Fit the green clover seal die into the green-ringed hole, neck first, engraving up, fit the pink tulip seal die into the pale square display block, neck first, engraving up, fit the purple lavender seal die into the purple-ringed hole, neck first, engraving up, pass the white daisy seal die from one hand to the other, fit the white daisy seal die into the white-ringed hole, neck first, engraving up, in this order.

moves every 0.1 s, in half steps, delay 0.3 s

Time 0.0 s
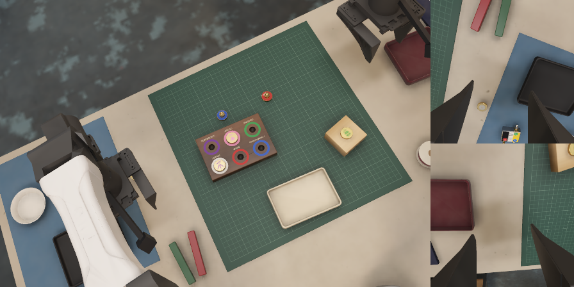C570 R564686362500600498417499444075 L442688280502600500418501443075

hold
R493498496504508501500
R478496490510522503469
R456502471515546506500
R431510450518572509500
R410514426520590512500
R399518413521602516500
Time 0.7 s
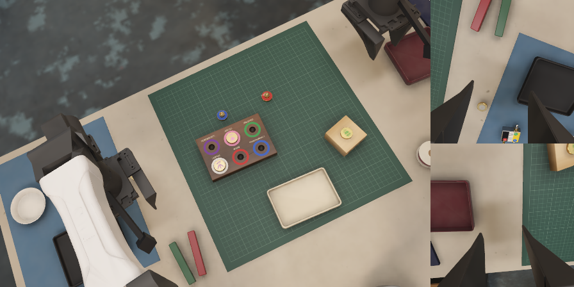C570 R562686361500600498414499449044 L442688280502600500418501443075

R402522409520606518500
R413526408518608519500
R427530412514604518500
R438534417511596520500
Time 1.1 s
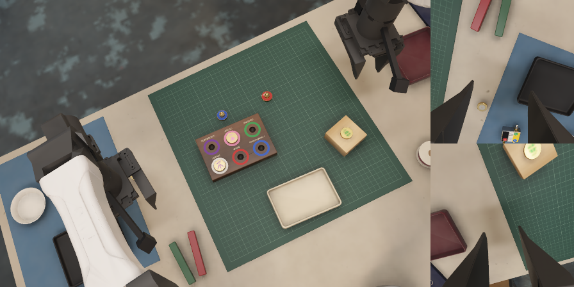C570 R552690348498600504402499480044 L442688280502600500418501443075

R457534430508578515500
R480532445506552508500
R498534462501528498500
R511538476494508490500
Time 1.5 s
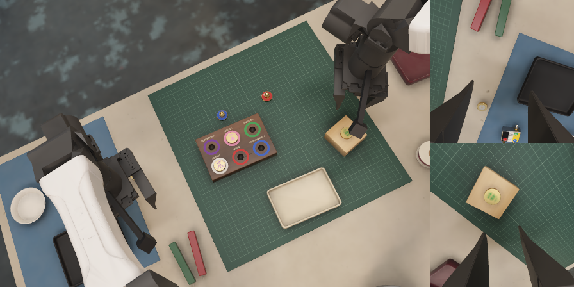C570 R545696332496600507402494518044 L442688280502600500418501443075

R511528489494500490500
R503514497497496495500
R500508500499496498500
hold
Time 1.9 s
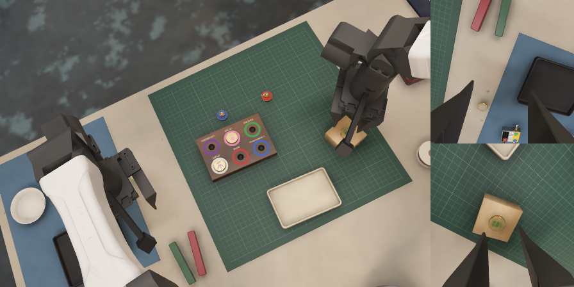C570 R545699327498600506404496528044 L442688280502600500418501443075

R499502502
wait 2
R499508498497496497500
R500516492491494495492
R503526490489492493500
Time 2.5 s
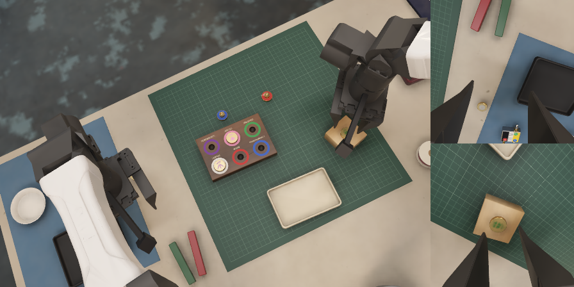C570 R545700327498600505404497527044 L442688280502600500418501443075

R503532488488492492500
R505530491488494491500
R504528495492498492500
R503524497494500492500
R503522497496500493500
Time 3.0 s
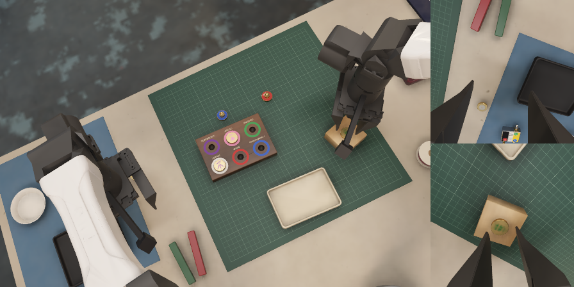C570 R545703326501600503403501526036 L442688280502600500418501443075

R503522497496500493500
R503524497494500492484
hold
hold
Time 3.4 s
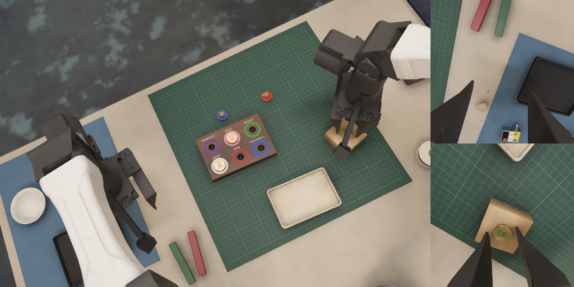C570 R546705326504600501403504525036 L442688280502600500418501443075

R505524495494500492493
hold
hold
hold
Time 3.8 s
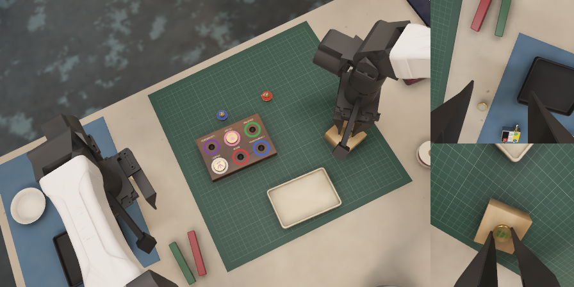C570 R546705326504600500403504525024 L442688280502600500418501443075

hold
R498496501501500502500
R490468506508500510500
R488450507510500515500
R483438508513500520500
R472440505508506517500
R456452503502514509500
R424464504496526501500
R393474506491538495500
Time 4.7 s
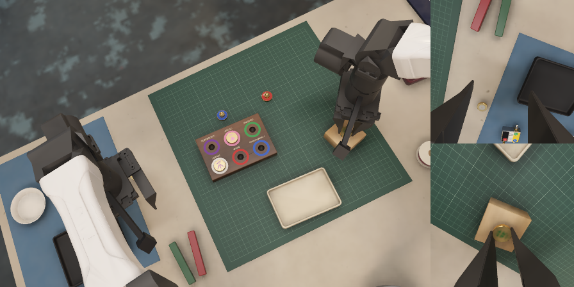C570 R545702326500600503403500525024 L442688280502600500418501443075

R367488508488544491500
R357500507489548489500
R356510502489550489500
R360518497489548489500
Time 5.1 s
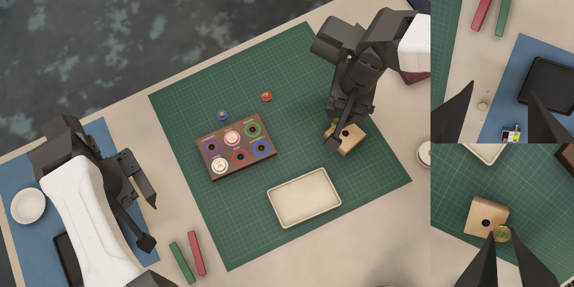C570 R534695329497600504406496533024 L442688280502600500418501443075

R370532490491546489500
R386544484491540489500
R414550481
R441550482492518492500
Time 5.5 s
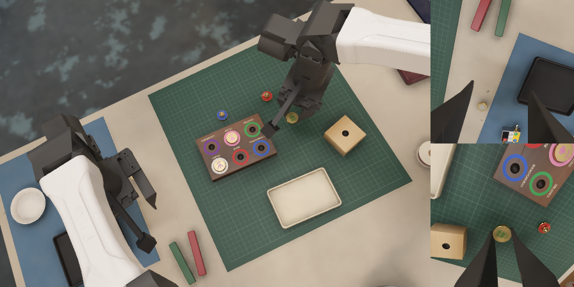C570 R514695332498600503412497548024 L442688280502600500418501443075

R466542489496508493500
R483528495499500496500
R491510502500498500500
R497496503
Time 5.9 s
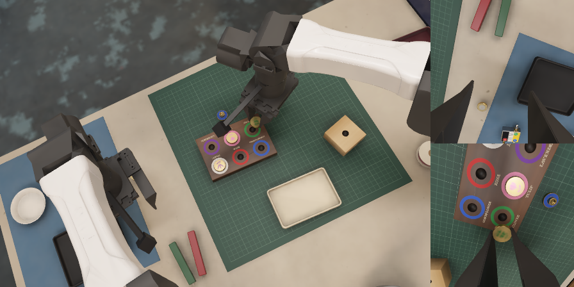C570 R497702331500600501420499560024 L442688280502600500418501443075

R499494502501500502500
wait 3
R498494493497492503500
R497496487495486503500
R498496485493480504500
R498498485493480504500
R501514490494488498500
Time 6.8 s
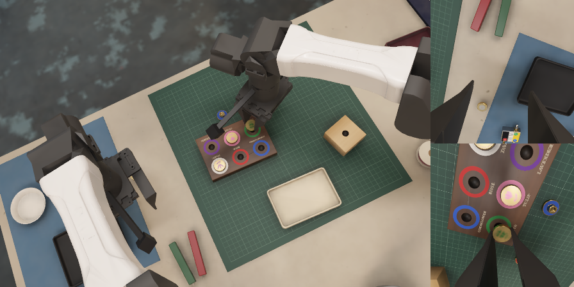C570 R496703331501600501420500560024 L442688280502600500418501443075

R504530495495496495500
R502538499496500493500
R504542499496500491500
R505544497
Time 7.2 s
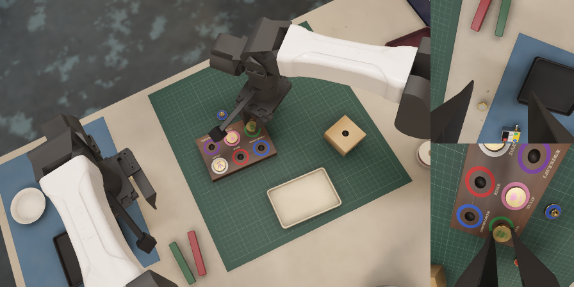C570 R497703330500600500417500555024 L442688280502600500418501443075

R503542497496500491500
R503536497
R505536497496500493500
R505536497
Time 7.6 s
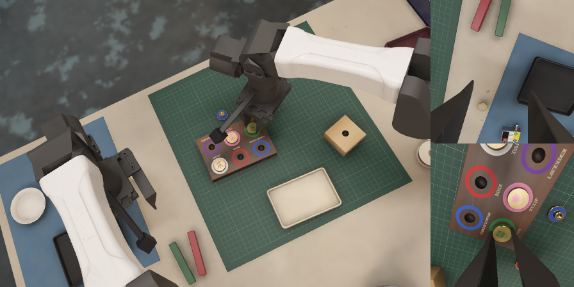C570 R497706330503600499416503555024 L442688280502600500418501443075

hold
hold
R505536495496500493512
hold
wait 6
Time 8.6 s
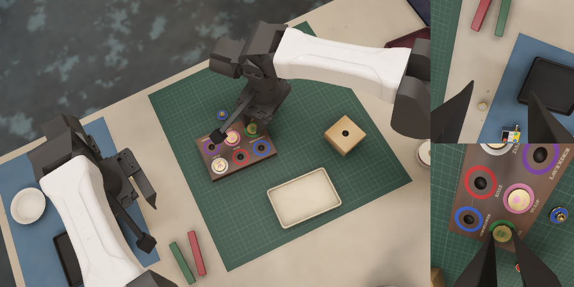C570 R498706330503600498416504555036 L442688280502600500418501443075

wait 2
R495500503501500502500
R491468504504500509508
R490450506505500512500
R484440504505500518500
R463432498494508529500
R437430489480516542500
R412454474461524552500
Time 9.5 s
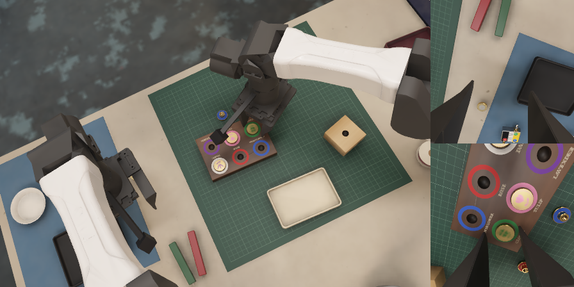C570 R498706330503600498416504555044 L442688280502600500418501443075

R400488465447530552500
R415510469445528541500
R438520477455522529500
R468524489474512514500
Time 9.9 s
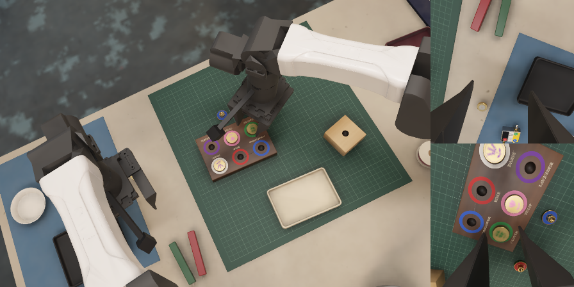C570 R492701328491599492419497558044 L442688280502600500418501443075

R496536499488504499500
R506528500498500493500
R506514502501498496500
R504508501
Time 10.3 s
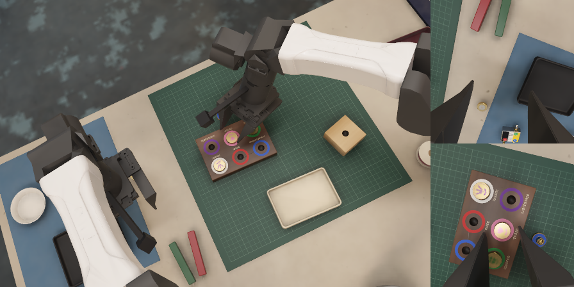C570 R484700325476594477425497566044 L442688280502600500418501443075

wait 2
R507526504504494495500
R511542505504490493492
R513550506505488491500
R514554504
R510554501501494490500
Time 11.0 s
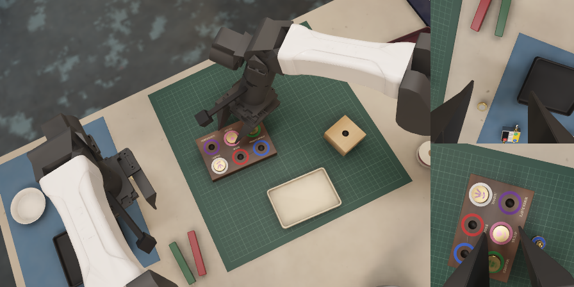C570 R484701325476594477424497565044 L442688280502600500418501443075

R507548498498498491500
R505542497496500491500
R505544497
R507546498
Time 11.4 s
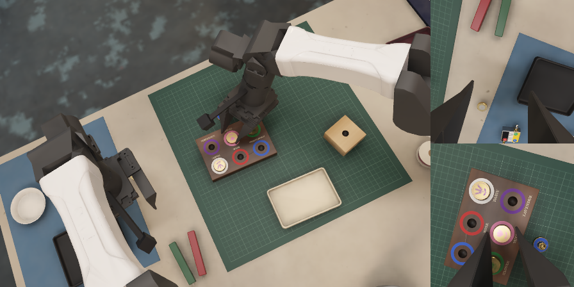C570 R485704325478595477422498562036 L442688280502600500418501443075

R506544500496500491500
R504540499
R504540499496500493484
hold
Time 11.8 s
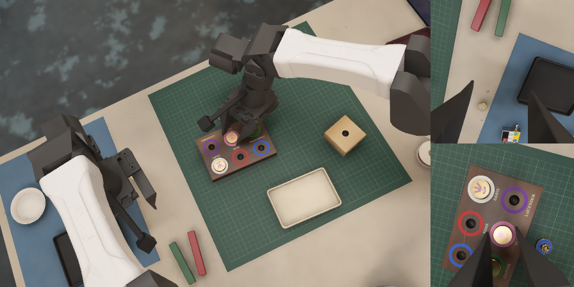C570 R485706324480595476422499562036 L442688280502600500418501443075

R504540499
R504540501498500491493
hold
hold
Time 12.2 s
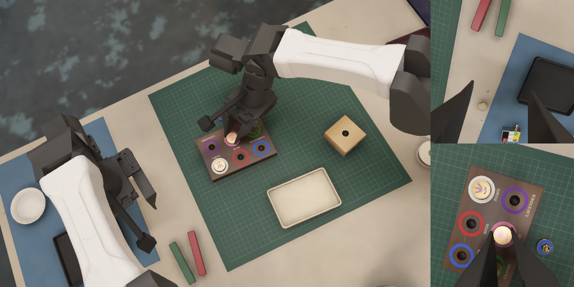C570 R485706324480595475422500562024 L442688280502600500418501443075

R499500502502500501500
R493462502504500509500
R491444502507500512500
R493430504508500517500
R497422510507498519500
R508418517508496523500
R529426524509492521500
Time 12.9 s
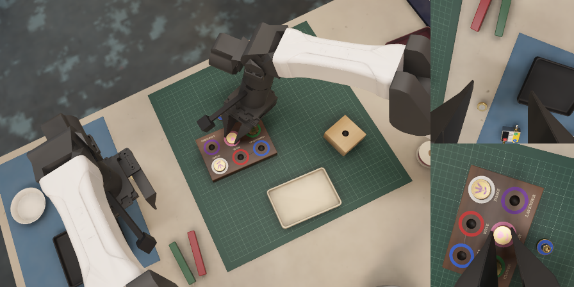C570 R485705324479595475422499562024 L442688280502600500418501443075

R553438533509490519500
R582448543508488515500
R604452545508488515500
R619454534508488515500
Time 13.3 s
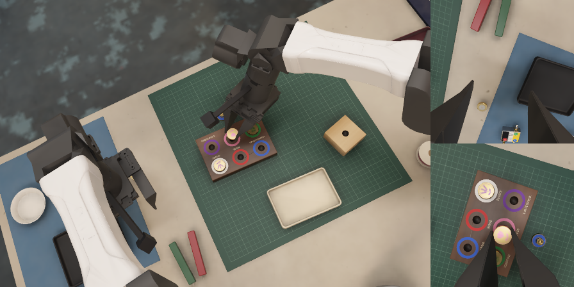C570 R488698325475594478421493561024 L442688280502600500418501443075

R631458521508488515500
R637462508
R637470498507488514500
R638480488507488512500
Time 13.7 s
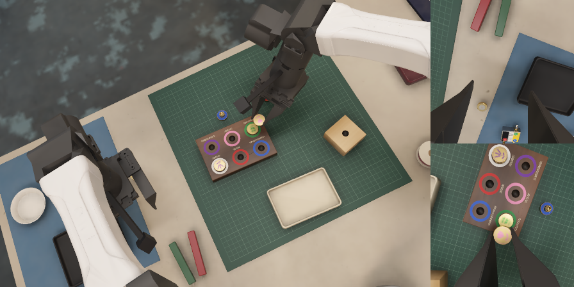C570 R506696332475595479420492559024 L442688280502600500418501443075

R634490478
R622502471504490509500
R606510467502490509500
R579516470498494506500
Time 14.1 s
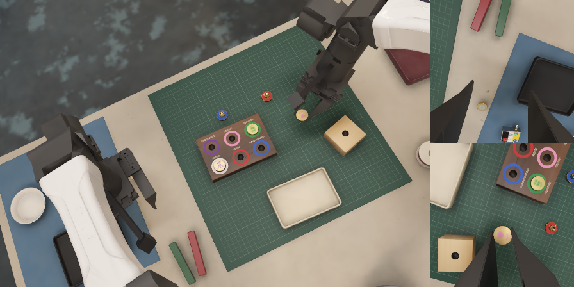C570 R527694331475595480419491558024 L442688280502600500418501443075

R555520473495496503500
R535530478491500495500
R523536483488502491500
R510524492493502494500
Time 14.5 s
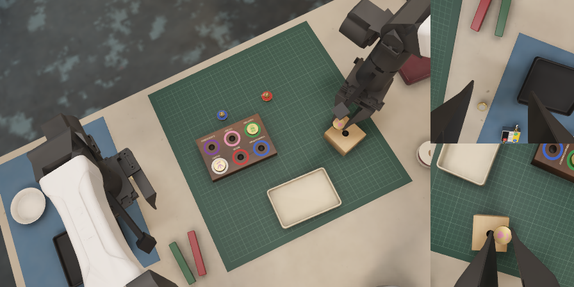C570 R542697326477595478418493557024 L442688280502600500418501443075

R502510501498502499500
R499504504
hold
hold
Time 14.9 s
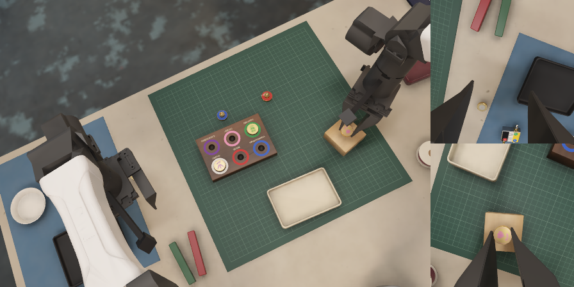C570 R544700324480595476418497557024 L442688280502600500418501443075

R502516507498510491500
R503526511496520484500
R505534514495526480500
R507536514494526478500
R506532508494518484500
R504524501494508490500
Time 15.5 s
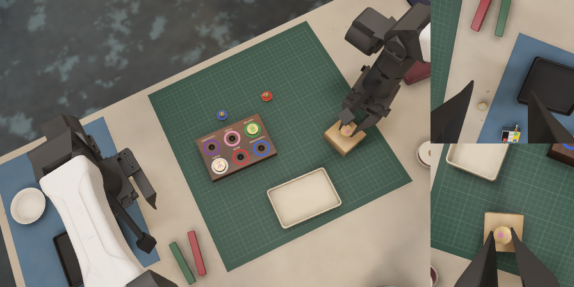C570 R544701325481595476420500560024 L442688280502600500418501443075

R502522499493502494500
R503522497493500494500
R502524499492506492500
R501524498492510492500
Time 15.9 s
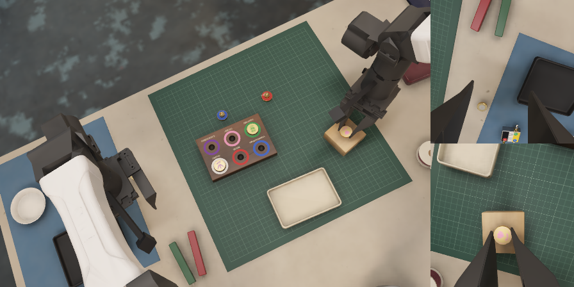C570 R545703325485595474424505564024 L442688280502600500418501443075

R501522498492508492500
R503526497492504492500
hold
hold
